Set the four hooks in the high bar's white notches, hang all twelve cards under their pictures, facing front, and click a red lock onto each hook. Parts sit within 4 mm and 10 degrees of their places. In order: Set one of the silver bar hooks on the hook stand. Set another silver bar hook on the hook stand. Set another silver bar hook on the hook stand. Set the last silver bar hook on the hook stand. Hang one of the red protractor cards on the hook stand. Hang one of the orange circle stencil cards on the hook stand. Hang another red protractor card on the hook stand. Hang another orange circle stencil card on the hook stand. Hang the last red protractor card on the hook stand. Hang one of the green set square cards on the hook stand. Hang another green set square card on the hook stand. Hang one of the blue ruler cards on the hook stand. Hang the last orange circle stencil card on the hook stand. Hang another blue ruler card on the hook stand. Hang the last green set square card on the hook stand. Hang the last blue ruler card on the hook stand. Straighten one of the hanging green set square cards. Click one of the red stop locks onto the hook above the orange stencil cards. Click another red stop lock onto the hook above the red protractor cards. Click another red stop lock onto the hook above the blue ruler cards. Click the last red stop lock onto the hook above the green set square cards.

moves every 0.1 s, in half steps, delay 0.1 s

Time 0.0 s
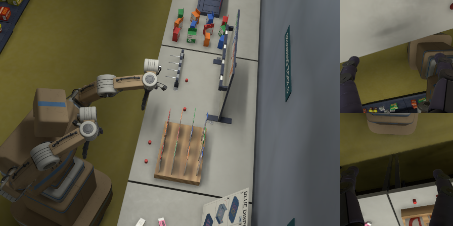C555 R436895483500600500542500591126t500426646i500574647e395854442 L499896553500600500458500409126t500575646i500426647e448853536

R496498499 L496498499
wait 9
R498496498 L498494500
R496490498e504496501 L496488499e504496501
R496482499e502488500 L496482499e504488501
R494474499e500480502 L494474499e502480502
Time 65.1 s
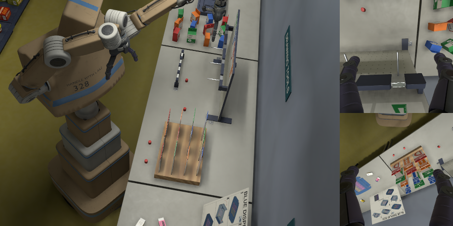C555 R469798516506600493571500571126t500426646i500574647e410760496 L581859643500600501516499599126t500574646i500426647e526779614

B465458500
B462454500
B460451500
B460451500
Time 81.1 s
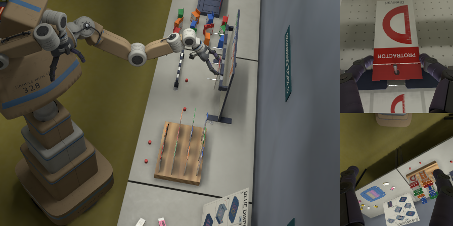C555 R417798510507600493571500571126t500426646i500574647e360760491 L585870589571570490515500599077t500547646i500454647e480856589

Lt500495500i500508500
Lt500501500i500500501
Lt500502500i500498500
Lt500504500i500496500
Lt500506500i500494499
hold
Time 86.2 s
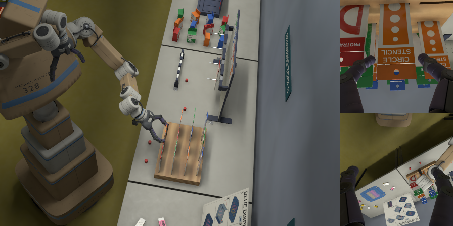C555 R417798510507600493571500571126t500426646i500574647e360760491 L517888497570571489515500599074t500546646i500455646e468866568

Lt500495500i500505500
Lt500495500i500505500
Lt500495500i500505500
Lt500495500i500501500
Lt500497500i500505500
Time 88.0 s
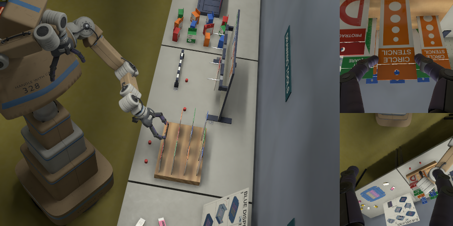C555 R417798510507600493571500571126t500426646i500574647e360760491 L517881497570571489516500599061t500539646i500462647e469864566

L506444533
L513458558
L519474585
L525482604
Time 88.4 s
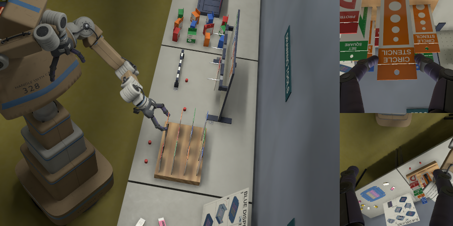C555 R417798510507600493571500571126t500426646i500574647e360760491 L519871503570571489516500599061t500539646i500462647e469864567

L528488613
L532490611
L541496604
L552502596
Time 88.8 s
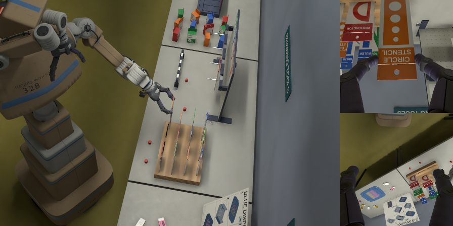C555 R417798510507600493571500571126t500426646i500574647e360760491 L525868526569571488516501599061t500539646i500462647e467872580

L567508589
L576512584
L580516581
L580516581
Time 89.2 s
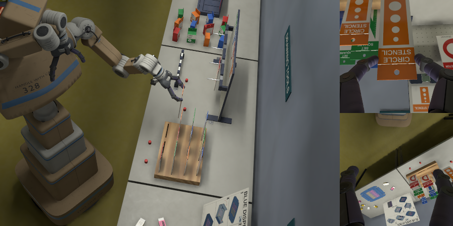C555 R417798510507600493571500571126t500426646i500574647e360760491 L539870545569571488516500599061t500539646i500462647e463876585

L575514576
L568512569
L552508551
L534504533
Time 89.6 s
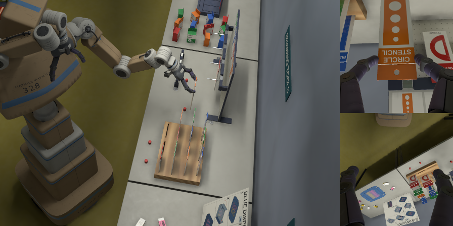C555 R417798510507600493571500571126t500426646i500574647e360760491 L555874561569571489516500599061t500539646i500462647e464875585

L516500516
hold
L498496500500500498500
hold
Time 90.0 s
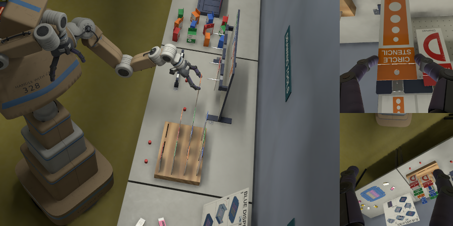C555 R417798510507600493571500571126t500426646i500574647e360760491 L560875565570571489516500599061t500539646i500462647e466874585

hold
L500490500
L506484499
L514476498
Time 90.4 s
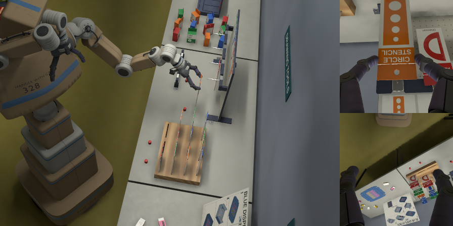C555 R417798510507600493571500571126t500426646i500574647e360760491 L560875565570570489516500599061t500539646i500462647e466873585

L523474495
L529480494
L535488494
L543492494
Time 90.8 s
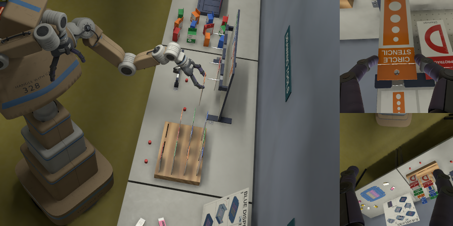C555 R417798510507600493571500571126t500426646i500574647e360760491 L565871564570571489516500599061t500539646i500462647e470869584

L549492492
L547494492
L541494491
L529494494
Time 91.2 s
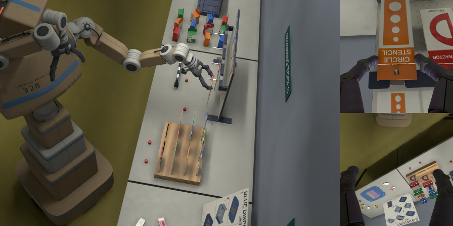C555 R417798510507600493571500571126t500426646i500574647e360760491 L575871563570571489516500599061t500539646i500462647e476862584

L514494498
hold
L498494500
L496496499
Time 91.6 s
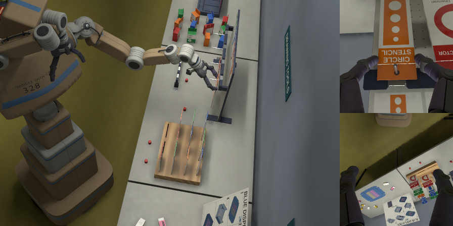C555 R417798510507600493571500571126t500426646i500574647e360760491 L580870562570571489516500599061t500539646i500462647e479858584

hold
Lt500492499i500513498
Lt500497500i500504500
Lt500501500i500499500
